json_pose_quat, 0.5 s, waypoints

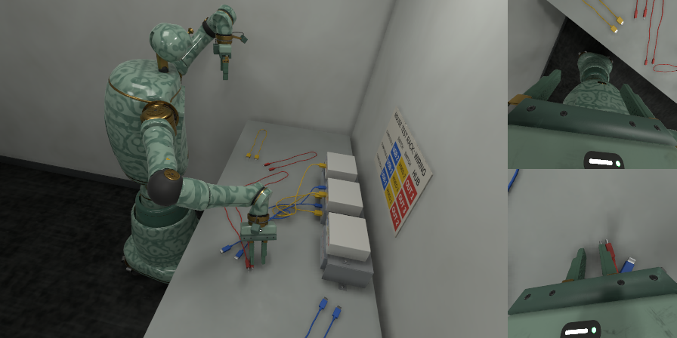R 376 -591 26, -4 -50 -87, -100 8 0, 25. L 332 106 394, 0 0 -100, 0 -100 0, 110. Base. Camera 216 -1102 793, 18 78 -60, 98 -18 7
{"right": {"position": [0.376, -0.591, 0.026], "rotation": [0.190, 0.656, -0.709, 0.175], "gripper": 0.025}, "left": {"position": [0.332, 0.106, 0.394], "rotation": [0.001, 1.000, 0.001, -0.001], "gripper": 0.110}, "base": [0.000, 0.000, 0.000]}

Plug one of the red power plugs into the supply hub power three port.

{"right": {"position": [0.393, -0.592, 0.037], "rotation": [0.189, 0.656, -0.709, 0.176]}, "left": {"position": [0.333, 0.105, 0.393]}}
